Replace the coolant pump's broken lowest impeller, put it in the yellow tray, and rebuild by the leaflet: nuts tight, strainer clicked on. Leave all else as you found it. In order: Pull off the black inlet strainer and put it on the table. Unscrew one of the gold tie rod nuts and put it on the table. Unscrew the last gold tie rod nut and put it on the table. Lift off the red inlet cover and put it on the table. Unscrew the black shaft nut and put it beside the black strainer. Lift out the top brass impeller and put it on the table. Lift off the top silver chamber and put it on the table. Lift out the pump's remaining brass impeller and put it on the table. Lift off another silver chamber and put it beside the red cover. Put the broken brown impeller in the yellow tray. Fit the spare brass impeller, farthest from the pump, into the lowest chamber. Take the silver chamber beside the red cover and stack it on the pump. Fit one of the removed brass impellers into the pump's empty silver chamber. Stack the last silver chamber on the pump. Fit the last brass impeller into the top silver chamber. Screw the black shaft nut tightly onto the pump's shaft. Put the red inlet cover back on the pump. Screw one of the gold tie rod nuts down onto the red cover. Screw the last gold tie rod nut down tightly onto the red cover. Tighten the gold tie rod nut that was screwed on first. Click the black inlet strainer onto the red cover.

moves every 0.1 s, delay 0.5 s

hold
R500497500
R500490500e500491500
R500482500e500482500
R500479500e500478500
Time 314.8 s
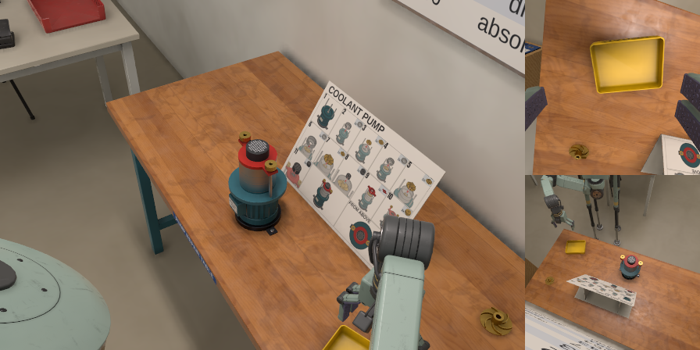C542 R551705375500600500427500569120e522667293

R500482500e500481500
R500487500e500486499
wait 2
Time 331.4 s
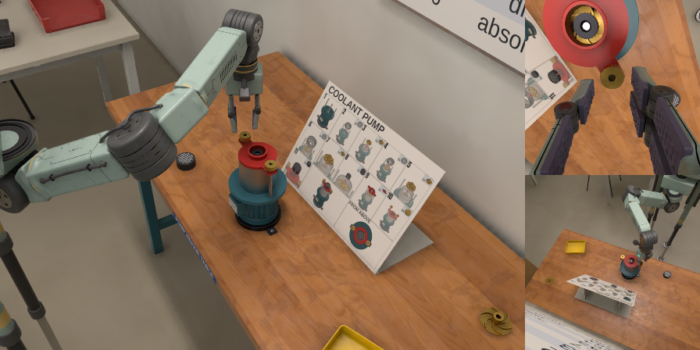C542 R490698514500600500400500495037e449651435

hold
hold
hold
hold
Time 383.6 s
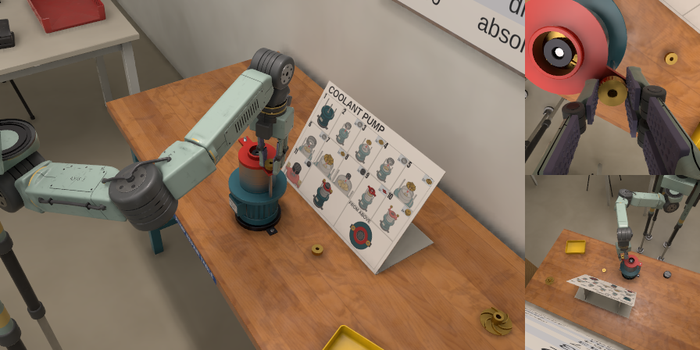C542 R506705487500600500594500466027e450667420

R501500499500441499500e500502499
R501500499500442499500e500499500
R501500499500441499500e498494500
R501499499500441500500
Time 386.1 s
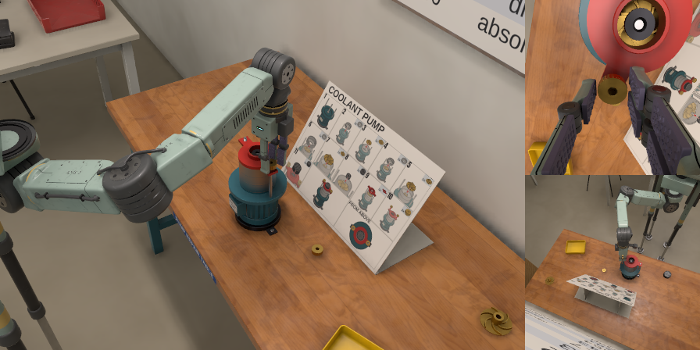C542 R506704487500600500569500572033e448661420

R500499500500558500500e501502500
R500500500500558500500
R500500500500557500500e501502500
R500500500500558500500
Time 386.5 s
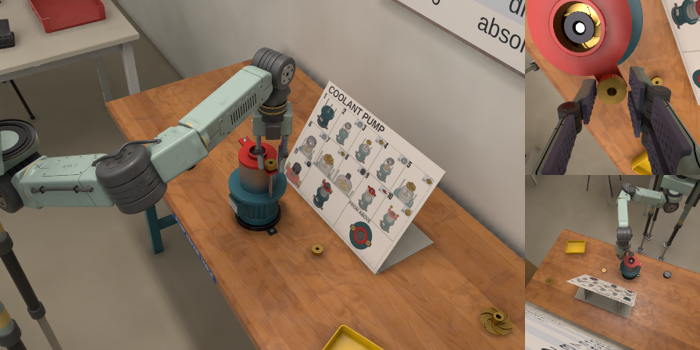C542 R506704487500600500600500493033e446657420

R500500501500559500500e501503499
R500500500500558500500e502502500
R500500500500558500500e500498501
R500500500499558500500e500500500
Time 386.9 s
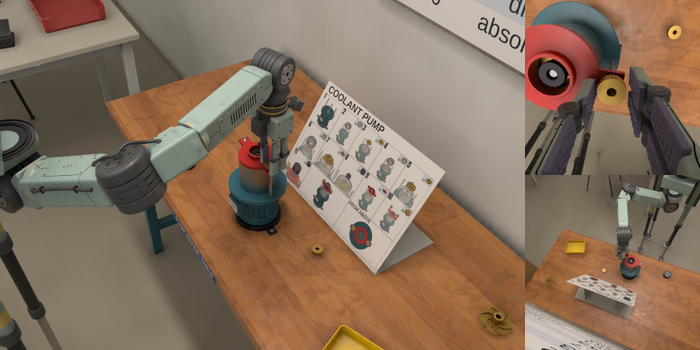C542 R506704487500600500557500418033e445656421

R500500500500558500500
R500501500500559500500e501502500
R500500500500558500500
R500500500500558500500e498494502
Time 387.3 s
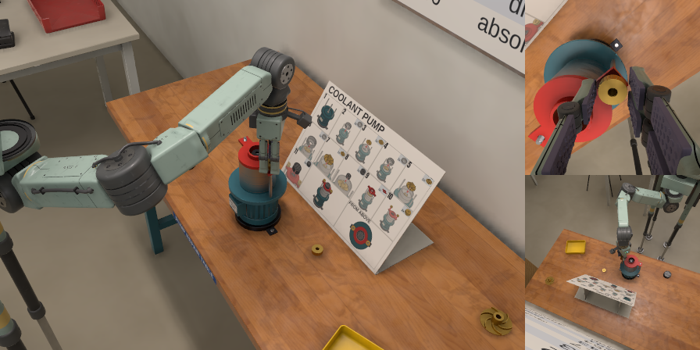C542 R506704487500600500473500404033e446657420

R500499500500554500484
R500500500500534500500
hold
R500500500500502500500
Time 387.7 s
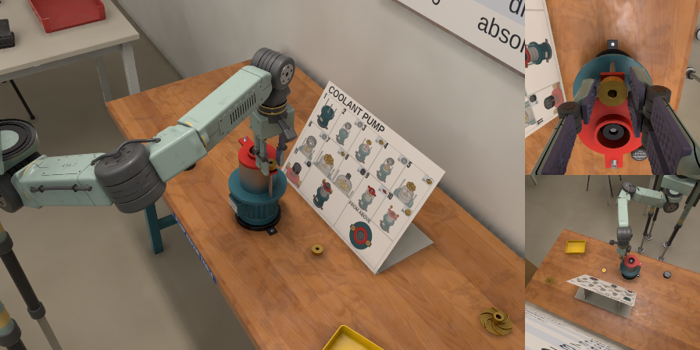C542 R506704487500600500408500461033e446657420

hold
hold
hold
hold
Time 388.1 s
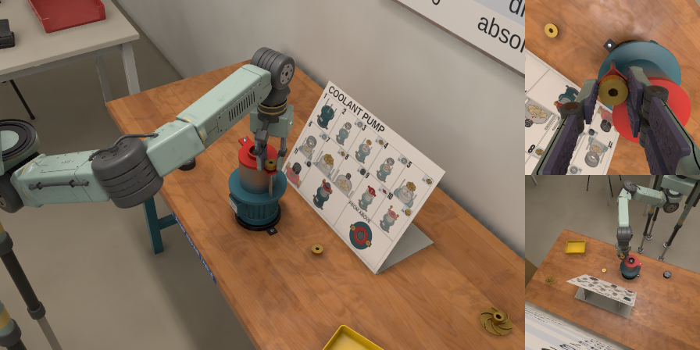C542 R506704487500600500405500532027e444653421

hold
hold
R500500500500475500500
R500500500500450500500
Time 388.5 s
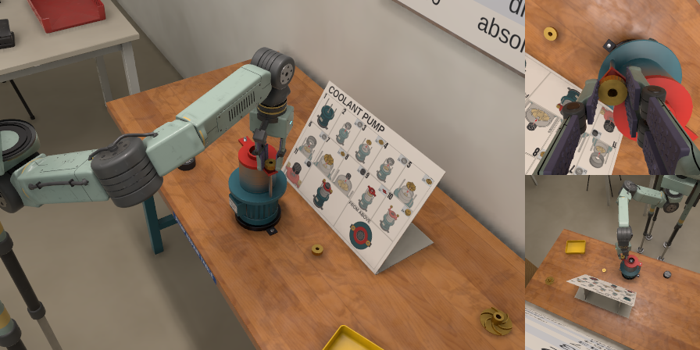C542 R506704487500600500406500534026e444653421

R500500500500442500500
R500500500500442500500
R500500500500441500500
R500500500500442500500
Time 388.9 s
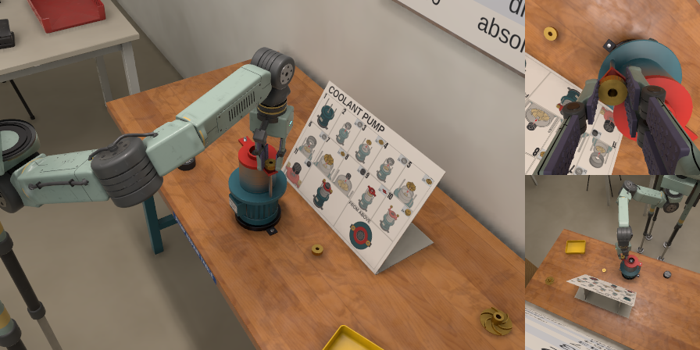C542 R506704487500600500406500534026e444653421

R500500500500442500500
R500500500500441500500
R500500499500441500500
R500500499500443500500
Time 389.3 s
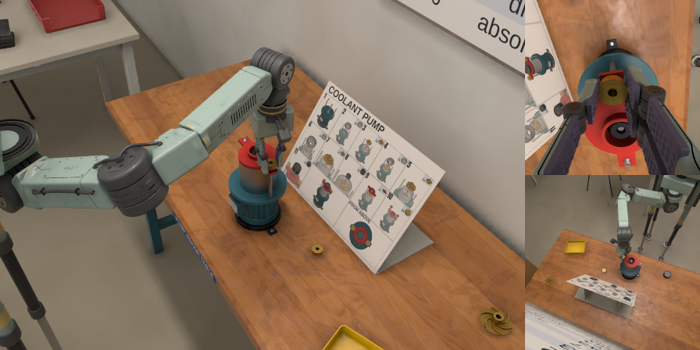C542 R506704487500600500411500455026e447659420

R500500499500442500500
R500500499500441500500e500500500
R500500499500442500500
R500500499500441500500e501501500
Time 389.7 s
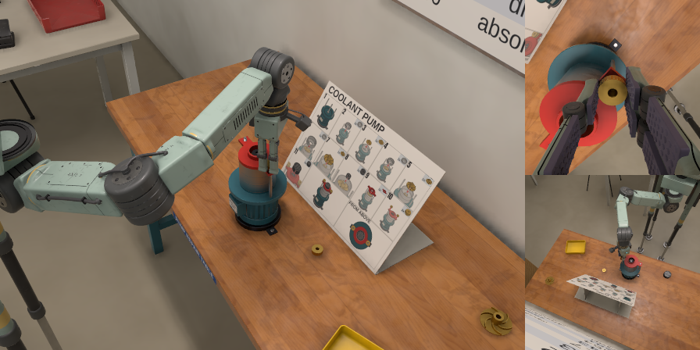C542 R506704487500600500480500402026e449664420

R500500499500442500500e499496500
R500500499500441500500
R500500499500442500500
R501500499500442500500e499497500
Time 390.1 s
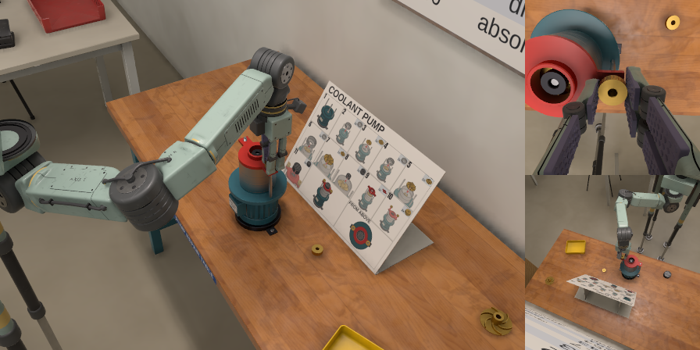C542 R506704487500600500563500422026e449666420

R501500499500441500500
R501500499500443500500
R501500499500442500500e500499501
R501500500500442500500e497492500
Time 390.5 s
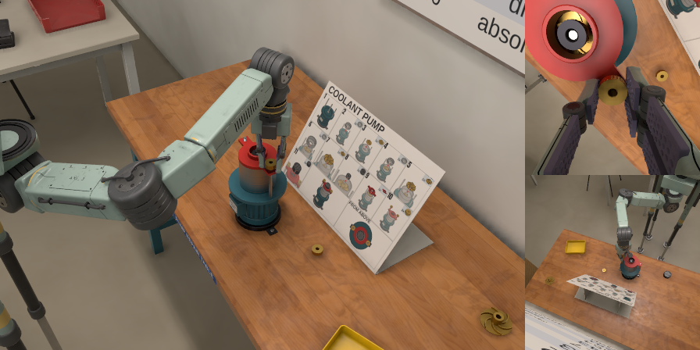C542 R506704487500600500600500500026e450666420

R501500500500441500500
R501500500500442500500
R500500500500442499500
R500499500500446499500
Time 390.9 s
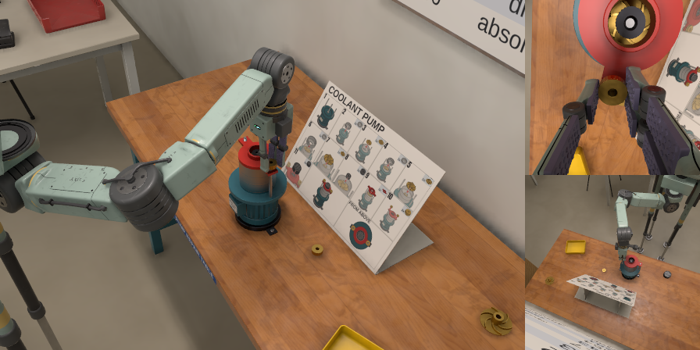C542 R506704487500600500562500578026e450668420

R500497500500467500500
R500496500
R500497500500498500500
hold
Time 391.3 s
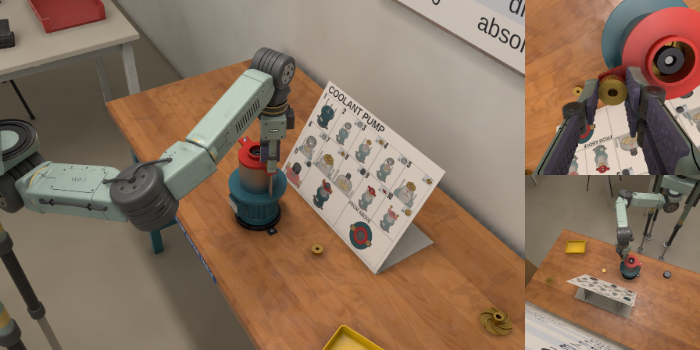C542 R506704487499600500479500598026e450668420

hold
hold
R500490500500501500500
R500482499500505500500
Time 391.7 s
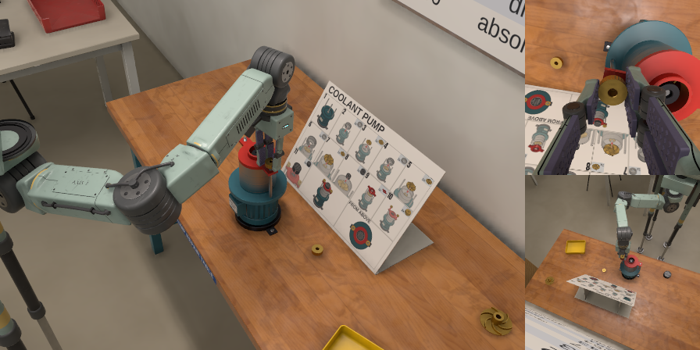C542 R506703487500600500433500574026e451669420

R502486491500515500500
R505497481500526500500
R507509473500536500500
R507519469500544500500
R508528467500548500500
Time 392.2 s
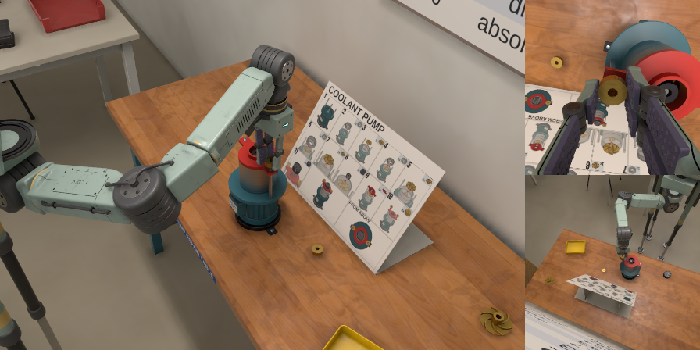C542 R506701487500600500433500574026e451669421

R508532468500547500500
R507536470500545500500
R506539472500542500500
R506541475500538500500
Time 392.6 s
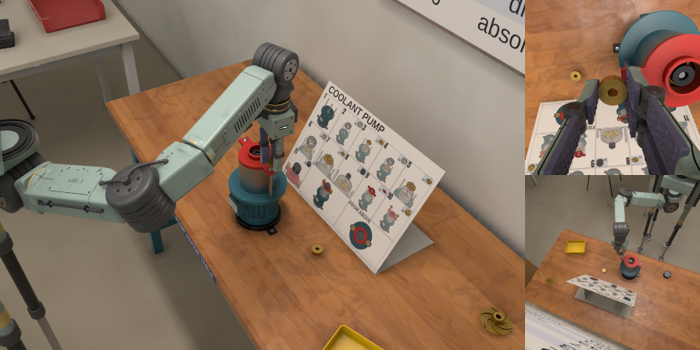C542 R508699479500600500464500593026e448666417

R506542478500533500500
R505545481500529500500
R503546485500523500500
R502545489500516500500
